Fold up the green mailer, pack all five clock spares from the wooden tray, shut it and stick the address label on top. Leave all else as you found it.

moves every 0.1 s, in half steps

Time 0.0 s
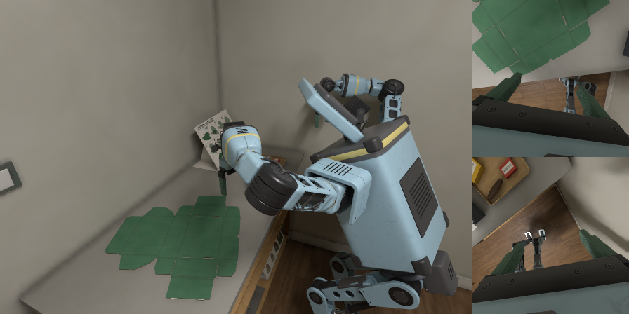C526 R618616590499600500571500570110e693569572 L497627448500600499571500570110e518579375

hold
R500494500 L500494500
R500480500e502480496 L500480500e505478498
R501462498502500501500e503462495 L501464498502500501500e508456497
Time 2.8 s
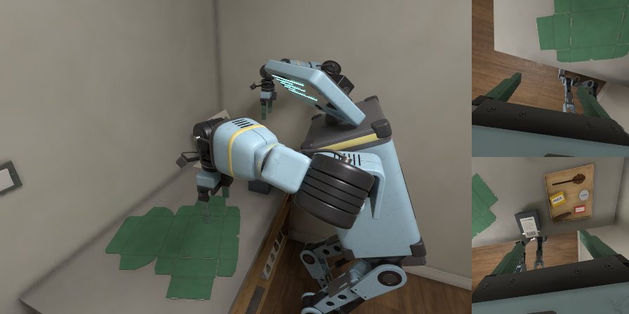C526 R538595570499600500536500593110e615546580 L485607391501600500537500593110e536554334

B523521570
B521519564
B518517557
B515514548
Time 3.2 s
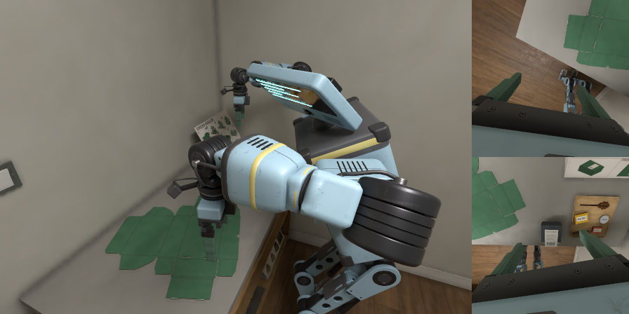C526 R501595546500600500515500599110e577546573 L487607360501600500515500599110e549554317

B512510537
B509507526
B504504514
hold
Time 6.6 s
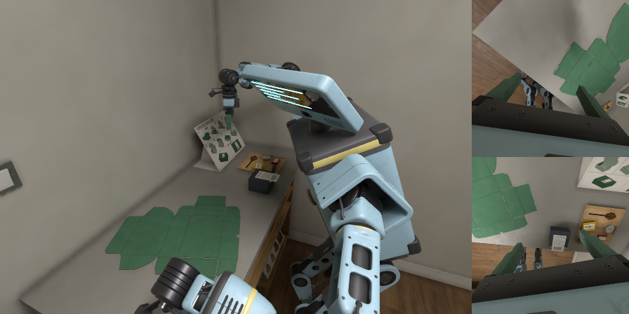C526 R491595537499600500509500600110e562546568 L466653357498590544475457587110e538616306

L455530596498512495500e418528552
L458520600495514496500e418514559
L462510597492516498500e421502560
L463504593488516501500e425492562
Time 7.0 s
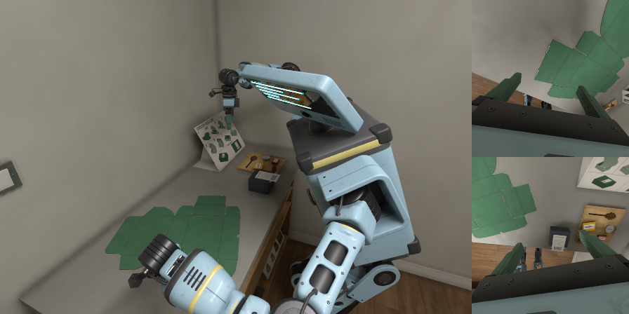C526 R491595537499600500509500600110e562546568 L457658379506591541484461591110e520619319

L468500587486514502500e431484563
L471492581483514503500e437478564
L473488571482514505500e443470562
L478488562481512507500e451468557
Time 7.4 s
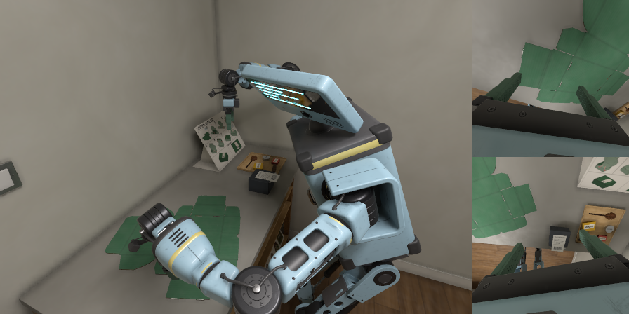C526 R491595537499600500509500600110e562546568 L451657395508595530493470595110e505614333

L477484553482510509500e460466552
L482484544483508508500e467468547
L485486537486506507500e472470540
L487488529488506508500e480476533
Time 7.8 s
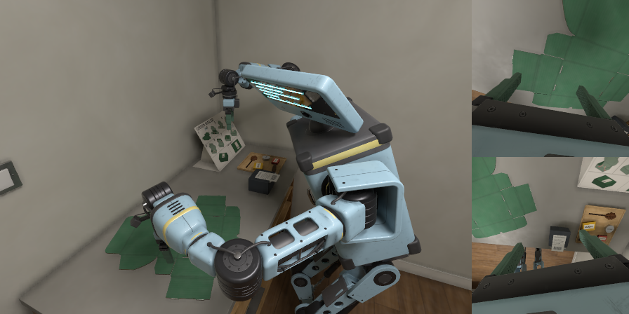C526 R491596537499600500509500600110e562546568 L446654407504599515502485599110e498607344

L488486521489506506500e485478528
L491490514491502505500e488480521
L496496509
L498496504499502502500
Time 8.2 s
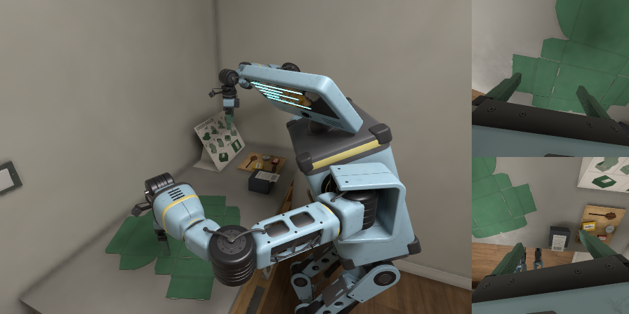C526 R491595537499600500509500600110e562546568 L444652410501600509505491599110e495603348

hold
L502500501500500500500
hold
hold
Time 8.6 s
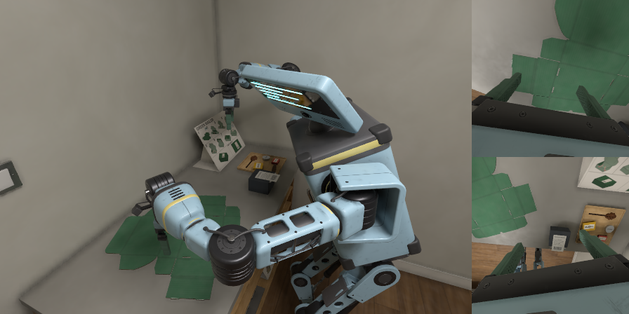C526 R491595537499600500509500600110e562546568 L444651410501600509506491599110e495603348

hold
R501504498497502501500
R502508496493504501500
R503510495489508499500e507506508
R503514493487510500500e511506510
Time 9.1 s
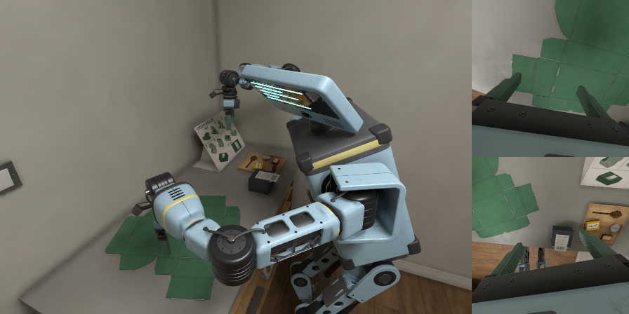C526 R492597537499600495512505599110e563547570 L444651410501600509506491599110e495603348

R502518490481512502500e516512514
R504522486477516502500e517516517
R505524485473520501500e519520520
R505524480469524501500e521524521
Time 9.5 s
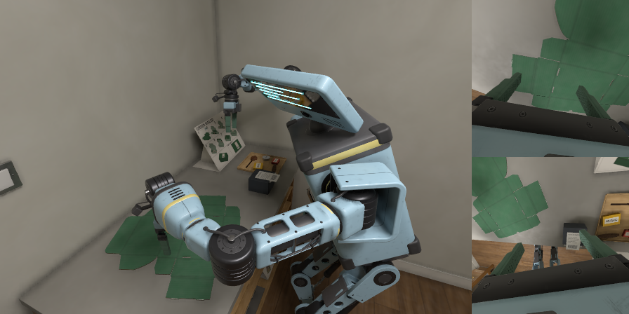C526 R492601534496598478523522595110e566550573 L444651410501600509506491599110e495603348

R504526478463528498500e524530524
R501522474459530498500e524532524
R499520469455534497500e526536525
R498520466452536495500e528542526
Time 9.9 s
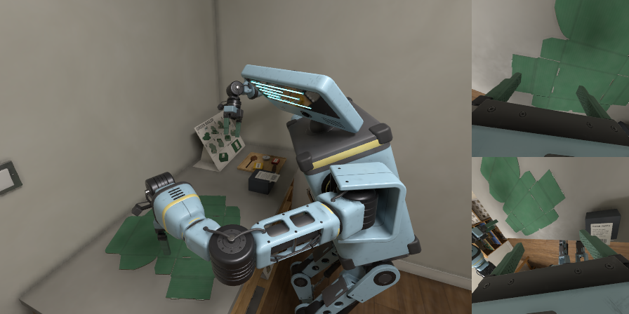C526 R493606528490587451544548576110e571557578 L444651410501600509506491599110e495603348

R495516467449540492500e528548526
R492510465446544488500e528552526
R487508465441546484500e528558526
R483506470437548479500e526564525
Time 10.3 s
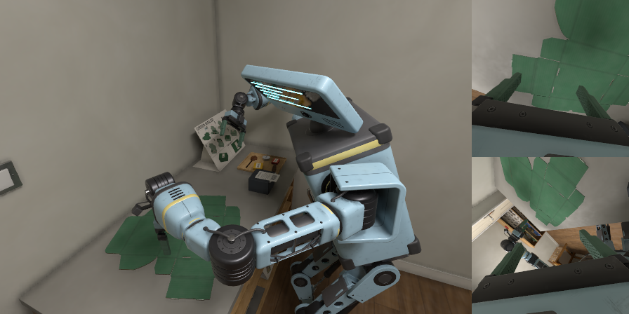C526 R491609520476562425568566532110e577568584 L444651410501600509506491599110e495603348

R480506473434550476500e525570523
R476508476432550471500e522572519
R474512479429550463500e517576515 L500502500
R473518483428550455500e515582511
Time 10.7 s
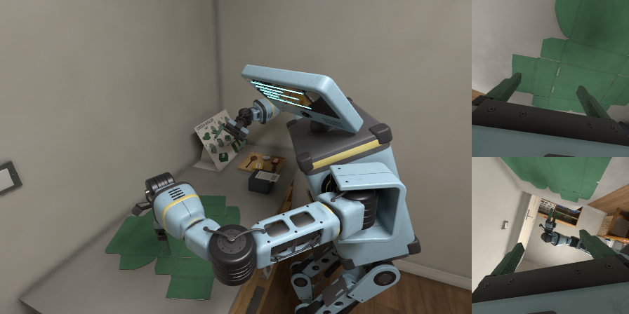C526 R486611515455527415583547470110e582584588 L444652410501600509506491599110e495604348

R472526485427548448500e508582506
R472538485426544441500e506588501
R473552483427542435500e499592497
R472560480425540430500e493590492
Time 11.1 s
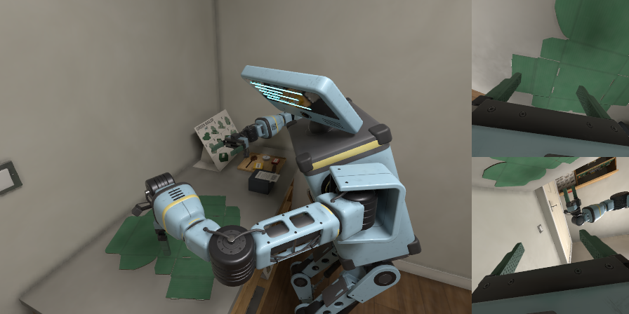C526 R480619511433506426572480434110e583604589 L444652410501600509506491599110e495604348

R469566477425538423500
R464578477422536415500
R455574479422536415500
R447566486427534420500
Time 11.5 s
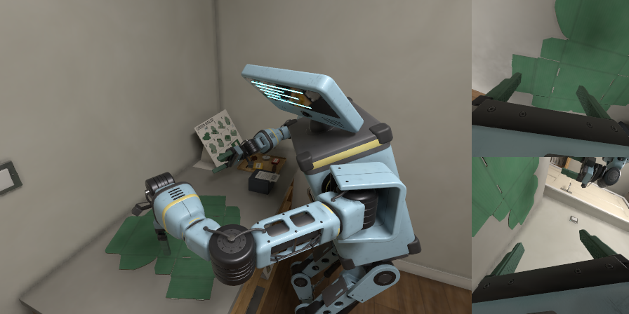C526 R473633507421511439528419449110e577623585 L444652410501600509506491599110e495603348

R442554491434532429500e446554475
R436544495438532434500e439540474
R434534496441532437500e436532472
R437526493443532443500e434522471
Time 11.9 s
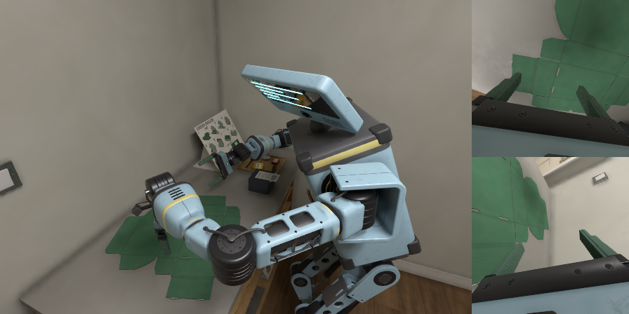C526 R457645504419530450464407503110e564633579 L444651410500600509506491599110e495603348

R440524487447534444500e432516471
R442516482448532445500e429508467
R448512474452530447500e427500466
R453508467456530448500e428494464
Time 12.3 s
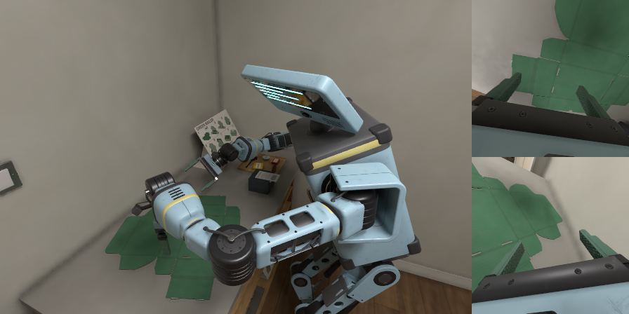C526 R445649500423544454436439547110e548635572 L444651410501600509506491599110e495603348

R460502464458530447500e429488463
R465496462462530449500e431480463
R470494460467530452500e435476463
R476490458471528453500e438470462
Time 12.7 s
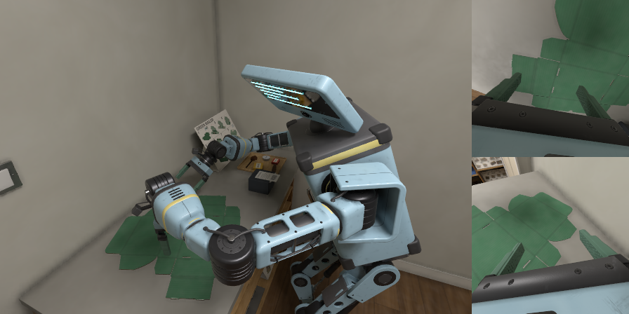C526 R437649491433559455435483574110e533631563 L444652410501600509506491599110e495603348

R482486458476528456500e442466464
R488484459480528458500e444464463
R493484464484528459500e451462464
R496486470488528459500e454458465
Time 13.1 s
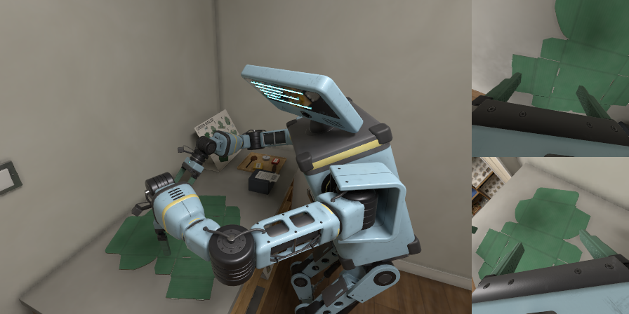C526 R434645482446572457452515586110e521623555 L444652410501600509506491599110e495603348

R504492478493530457500e457454465
R511498485500528458500e462454467
R518502499506526459500e471454473
R525512514512524459500e476460476
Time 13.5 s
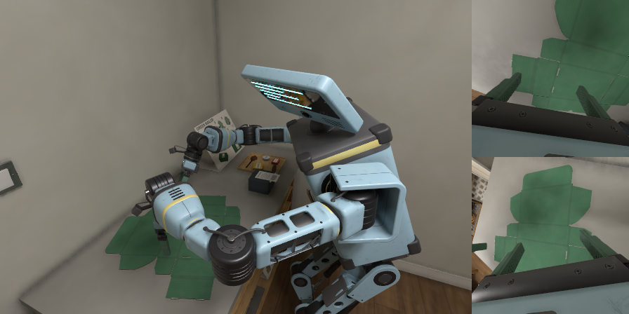C526 R436645479463587466479528594110e513613548 L444652410501600509506491599110e495603348

R528514524515520463500e483464483
R530518531515514467500e488472488
R529516533515510472500e493480492
R527512532514510475500e494482495
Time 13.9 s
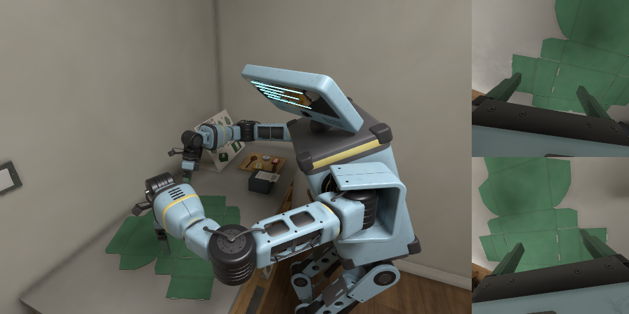C526 R442648485483597480497519598110e510607545 L444651410501600509506491599110e495603348

R524510529513508477500e495484496
R521506525511506481500e495486496
R517504521509504486500e497492496
R512504517507502490500e499496497
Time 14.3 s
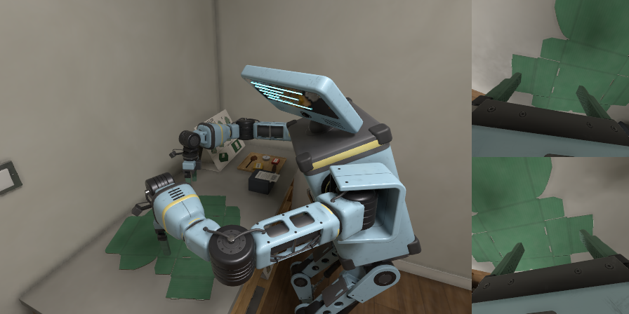C526 R447650491496599489504511599110e509604545 L444652410501600509506491599110e495604348

R508502511505502494500e497494496
R505502504
R502500501
hold
hold
